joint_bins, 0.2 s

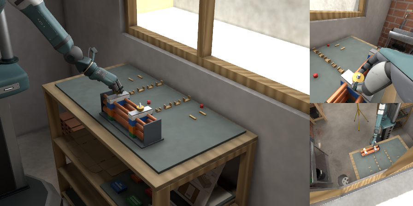R joints -51 29 116 -13 45, 406 485 152, -15 50 -85, 96 29 1, 13, tips 15 28 124, 15 66 125, 6 44 63. Torso joints 611. Base. Camera 1665 -190 853, -73 50 -47, 57 82 -1

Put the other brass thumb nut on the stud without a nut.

128 128 128 128 128 39 127 118 130 127 137 130 128 128 128 128 128 128 128
